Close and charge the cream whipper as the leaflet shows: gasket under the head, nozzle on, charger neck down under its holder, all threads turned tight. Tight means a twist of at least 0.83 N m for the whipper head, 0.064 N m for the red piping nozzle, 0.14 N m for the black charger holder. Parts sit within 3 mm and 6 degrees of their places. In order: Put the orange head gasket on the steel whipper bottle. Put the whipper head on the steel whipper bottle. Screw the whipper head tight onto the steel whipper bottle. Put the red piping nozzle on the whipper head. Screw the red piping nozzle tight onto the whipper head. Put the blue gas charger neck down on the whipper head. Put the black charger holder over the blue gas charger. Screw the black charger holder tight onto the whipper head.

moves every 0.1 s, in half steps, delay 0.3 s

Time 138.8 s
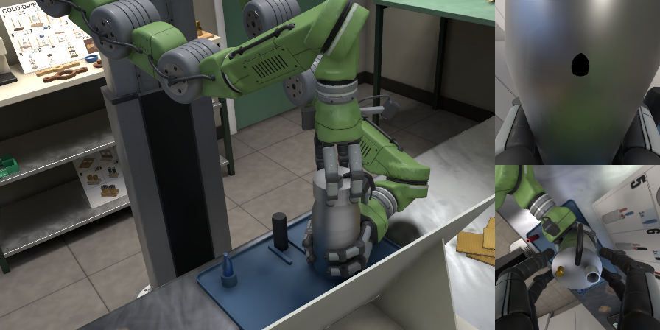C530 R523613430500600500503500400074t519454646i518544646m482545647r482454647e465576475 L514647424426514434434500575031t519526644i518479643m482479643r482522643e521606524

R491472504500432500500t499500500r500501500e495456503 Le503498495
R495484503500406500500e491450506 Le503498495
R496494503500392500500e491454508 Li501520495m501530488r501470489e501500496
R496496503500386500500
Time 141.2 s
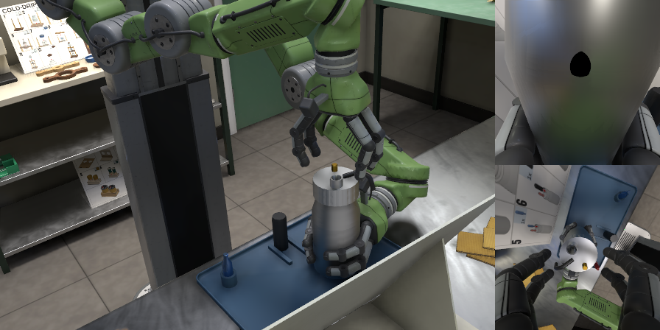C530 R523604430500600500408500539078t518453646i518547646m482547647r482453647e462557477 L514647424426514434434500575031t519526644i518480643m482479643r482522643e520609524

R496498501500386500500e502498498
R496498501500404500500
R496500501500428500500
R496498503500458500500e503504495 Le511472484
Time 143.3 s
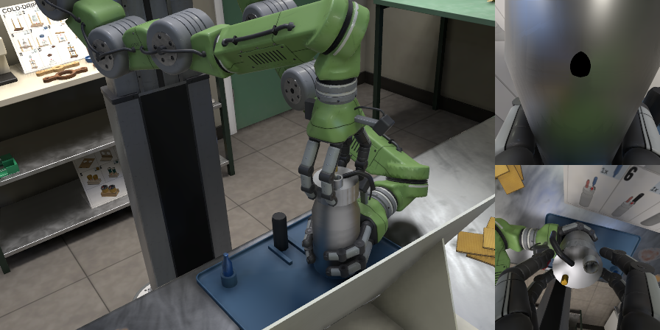C530 R522614430500600500436500423065t518460646i518540646m482541647r482459647e462565477 L514647424426514434434500575030t519526644i518480643m482479644r482522644e520609525

Rt500510499i500485498m500485498r500515498
Rt500521495i500470492m500469492r500530492
R496498503500504498500t500529491i500458485m500458485r500542486
R496498503500520498500t500528492i500460486m500459486
R496498503500540500500r500540487
R496498503500570500500
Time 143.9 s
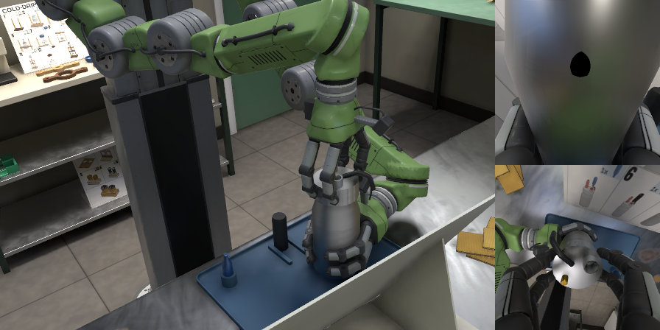C530 R522615430500600500435500424057t519464646i518536646m482538646r482463646e461565477 L514647424426514434434500575031t519526644i518479643m482479644r482522644e520609525

R496498503500596500500
R496498503500610500500
R496498503500614498500
R496498503500614498500
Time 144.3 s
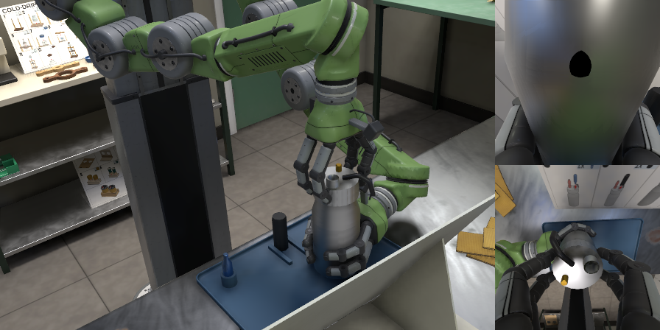C530 R522615430500600500408500460056t519464646i518536646m482537646r482463646e462567477 L514647424426514434434500575031t519526644i518479643m482479644r482522644e520609525

R496498503500614500500
R498498502500614500500
R498498502500614498500
R498498502500614498500
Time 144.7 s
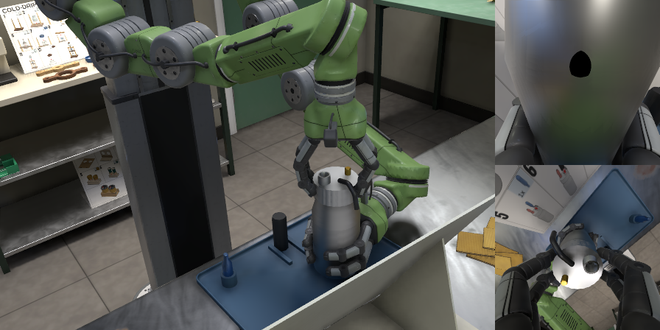C530 R522615430500600500408500539056t519464646i518536646m482538646r482463646e462571476 L514647424426514434434500575031t519526644i518479643m482479644r482522644e520609525

R498500502500614498500
R498500502500614500500
R496498503500614500500
R498500502500614498500
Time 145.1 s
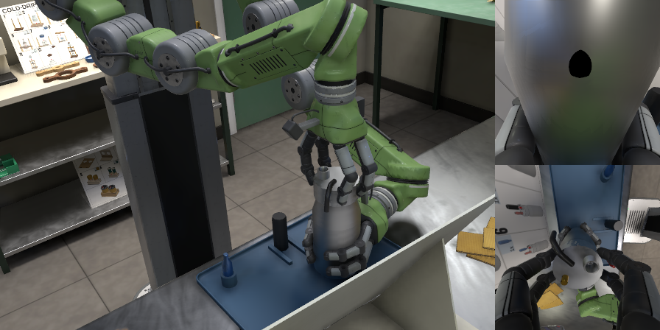C530 R522615430500600500465500594056t519464646i518536646m482538646r482463646e463574476 L514647424426513434434500575031t519526644i518479643m482479644r482522644e520609524

R498500500498614498500 Li501520496m501530488r501470489
R496500501500614500500 Li501520496m501530488r501470489
R496500501500614500500 Li501520495m501530488r501470489
R496500501500614500500 Li501521495m501530488r501470489
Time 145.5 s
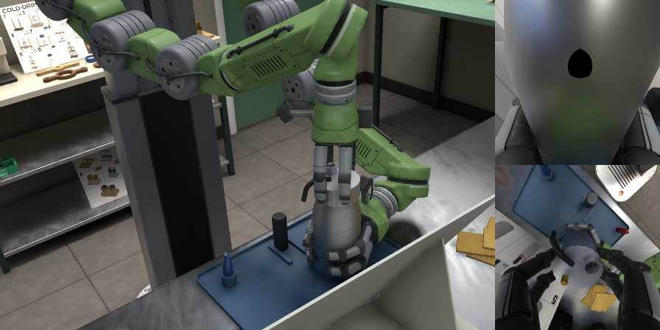C530 R522615430500600500544500590056t519464646i518536646m482537646r482463646e464576475 L514647424426513435434499575031t519526644i518479643m482479644r482522644e521609524

R496500501498614498500 Li501521495m501530488r501470489
R496500501498612498500 Li501520495m501530488r501470488
R496500501500604500500 Li501520495m501530488r501470488
R496500501500584500500 Li501520495m501530488r501470489
